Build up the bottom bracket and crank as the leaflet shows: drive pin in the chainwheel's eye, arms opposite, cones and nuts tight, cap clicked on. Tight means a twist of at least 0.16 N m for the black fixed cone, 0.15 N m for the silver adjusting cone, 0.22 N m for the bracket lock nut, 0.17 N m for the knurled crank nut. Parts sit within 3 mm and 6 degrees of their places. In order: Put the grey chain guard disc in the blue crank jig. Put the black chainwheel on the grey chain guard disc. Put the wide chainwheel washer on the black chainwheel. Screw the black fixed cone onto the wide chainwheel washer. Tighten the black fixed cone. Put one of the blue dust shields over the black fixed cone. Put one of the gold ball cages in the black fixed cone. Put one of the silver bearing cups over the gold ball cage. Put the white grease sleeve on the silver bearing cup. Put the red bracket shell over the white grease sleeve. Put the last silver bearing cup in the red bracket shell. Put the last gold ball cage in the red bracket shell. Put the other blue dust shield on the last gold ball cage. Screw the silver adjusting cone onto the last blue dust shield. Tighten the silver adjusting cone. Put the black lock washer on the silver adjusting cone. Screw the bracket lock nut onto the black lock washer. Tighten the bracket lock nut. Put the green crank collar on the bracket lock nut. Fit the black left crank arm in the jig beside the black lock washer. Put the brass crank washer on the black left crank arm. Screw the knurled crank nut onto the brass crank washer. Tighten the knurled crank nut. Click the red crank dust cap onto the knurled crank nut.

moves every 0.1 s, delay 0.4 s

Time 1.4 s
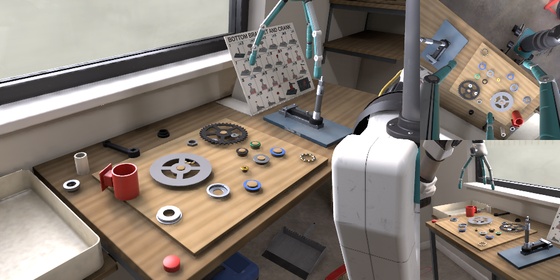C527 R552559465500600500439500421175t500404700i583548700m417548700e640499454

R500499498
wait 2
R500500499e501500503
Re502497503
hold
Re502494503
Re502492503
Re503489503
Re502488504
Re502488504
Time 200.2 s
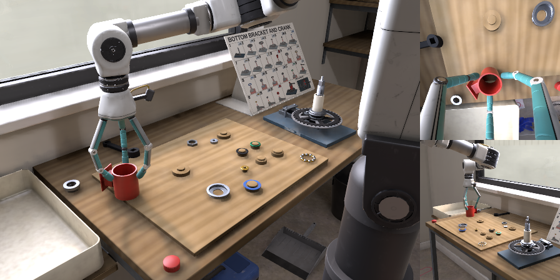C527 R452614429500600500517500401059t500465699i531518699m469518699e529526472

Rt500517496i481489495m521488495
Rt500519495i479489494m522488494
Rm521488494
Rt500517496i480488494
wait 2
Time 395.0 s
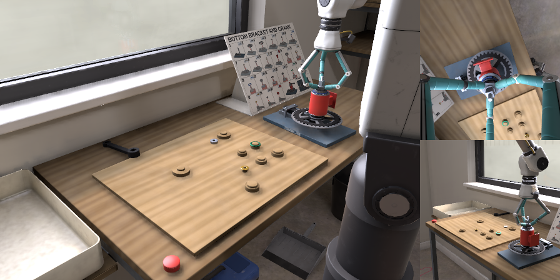C527 R590601524500600500470500405025t500482666i516510667m483510667e621458475

R499497499500568500500
R499497499500568500500e481496507
R499497499501568499500
R499498499501565499500t500511495
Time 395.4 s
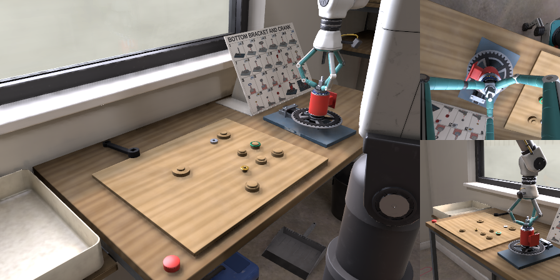C527 R590601524500600500411500454025t500482666i516510667m483510667e616454476

R499498499501547500500
R499497499500526500500
Ri486491491m516492490
hold
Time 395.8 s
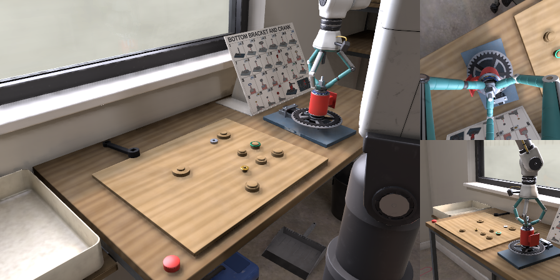C527 R590601524500600499404500529025t500482666i516509667m483510667e609450478

hold
hold
R500498499501498500500t500506498i493496496m508496496
R500498499500496500500t500500499i499500500m501500500
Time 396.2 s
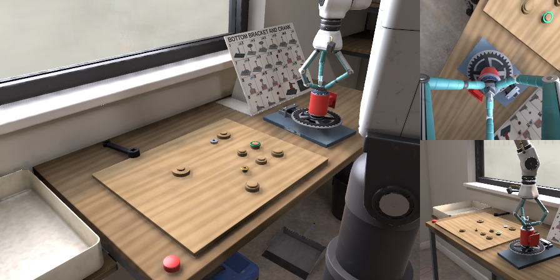C527 R590601524500600500424500565025t500482667i516509667m483509667e604449479

R500498499500489500500t500499500i501500500m499500500e508509501
R500499499500480500500t500499499i502501500m499501500
R500499499500463500500t500499500m498501500
R500499499500447500500t500498500i502501500m498502500
R500499499500436499500t500495500i505503500m496503500
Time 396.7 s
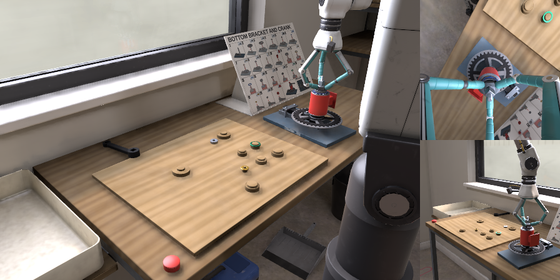C527 R590600524500600500424500565026t500481667i516509667m483509667e605449479

R500499499500431499500t500494500
R500499499500430499500e524518498
R500499499500430500500t500499500
R500499498500430500500t500501500
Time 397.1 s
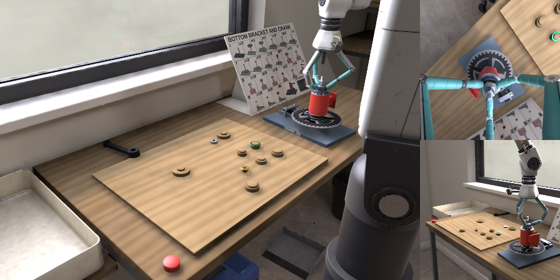C527 R590600524500600500406500534031t500478667i518510667m480511668e608450478

R500499498500430500500
R500499498500430500500
R500498499500430500500
R500498498500429500500
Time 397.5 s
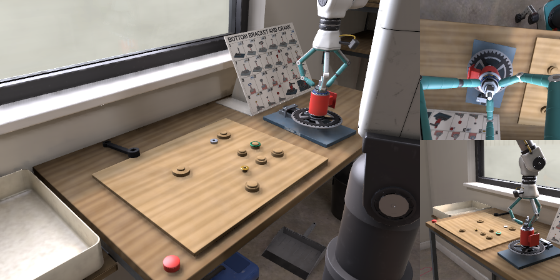C527 R590600524500600500410500457041t500472667i523513667m477513668e616454477

R500498498500429500500
R500499499501430500500e515518497
R500499499501430500500
R500499499501430500500
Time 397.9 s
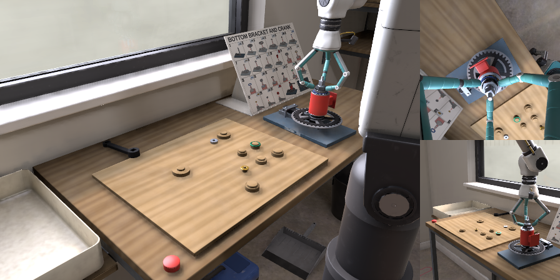C527 R590601524500600500468500405040t500473667i523513667m477513668e622458475

R499498498500430500500
R499499498500430499500
R499499499500429499500
R500499499500429500500
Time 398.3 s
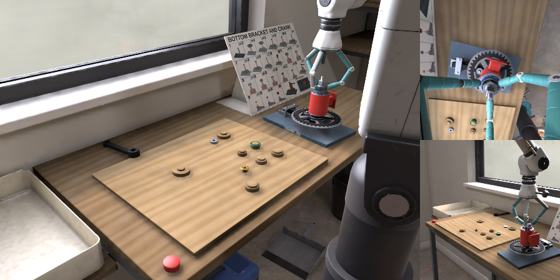C527 R590601524500600500546500411040t500473667i523513667m477513668e627462473

R500498499500433500500e510516498
R499498498500452500500
R500499498500474500500
hold
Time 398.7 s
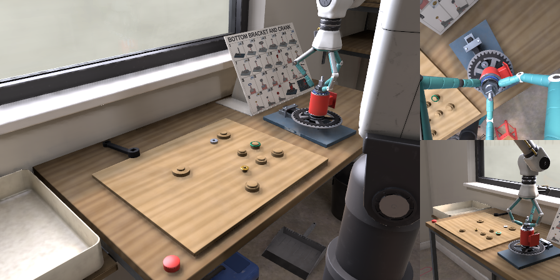C527 R590601524500600500596500471040t500473667i523513667m477513668e630465472

R499499499
hold
hold
Rt500505500i496498500m505498500
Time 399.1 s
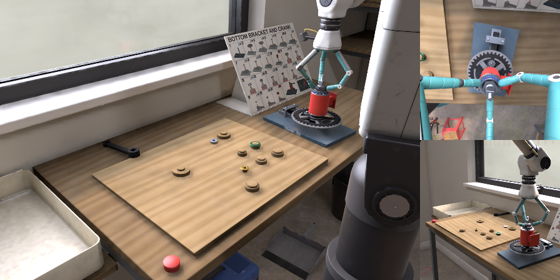C527 R590600524500600500595500531040t500473667i523513667m477513668e633468471

R500498498500501500500
R500498498500502500500t500505500i496498500m504497500
R500499498500504500500t500505500i496498500m504497500
R499499499500511500500t500505500i496498500m504497500
R499499499500520500500t500499500i500500501m500500499
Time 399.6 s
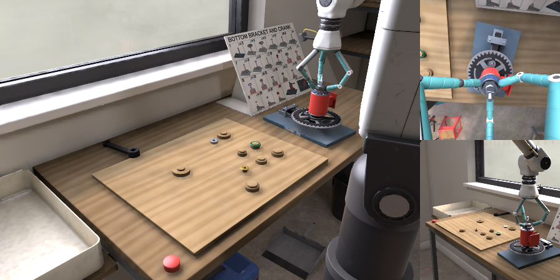C527 R590600524500600500594500533038t500475667i522513667m478513668e633468471

R499499499500537500500t500504497i495497497m506496496
R499499499500553500500t500509494i489494493m511493493
R499499499500564500500t500513493i484492491m515490491
R499498499500568500500
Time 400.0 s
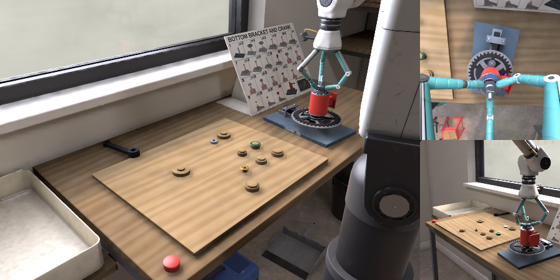C527 R590600524500600500596500529027t500481668i518510667m483510668e632468471

R500498498500570500500e491496505
R500498498500570500500t500508497i486490491m516491491
R500499498500570499500i486490491
R499499498500570499500
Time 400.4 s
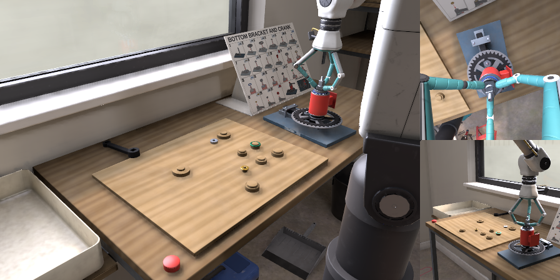C527 R590601524500600500599500487026t500482666i517510667m483510667e630465472

R499499498500571499500
R499499498500571500500
R499499498500571500500e486497507
R499499499500570500500m516493491
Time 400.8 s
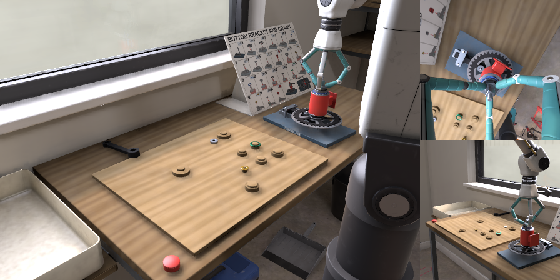C527 R590600524499600500561500421023t500484664i516511667m483509667e627462473

R500499499499570500500t500508497i484492490
R500500498499571500500
R501500498500571500500t500508497i481495490m513491491
R500500497500569500500
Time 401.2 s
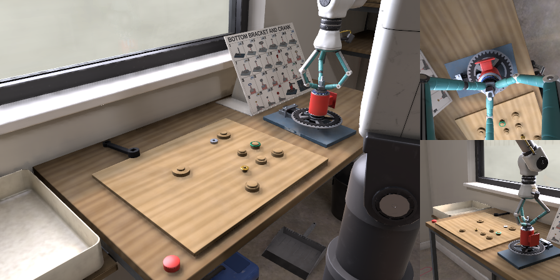C527 R590600524500600500485500401024t500484664i517510667m483509667e622458475

R499498498500486500500i478499490m510486492
R498499499i478501489m509482491
hold
hold
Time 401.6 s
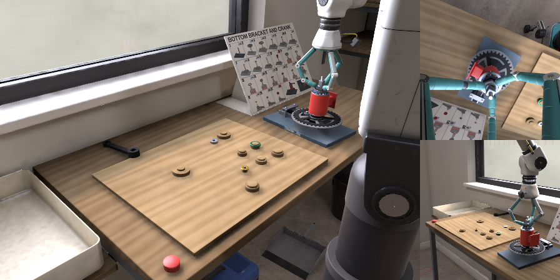C527 R590600525500600500414500450026t500482665i521506667m487514667e616454476

Rt500509497i484498491m516486488
R497500502500500500500
R497500502500506501500
R497500502500511501500
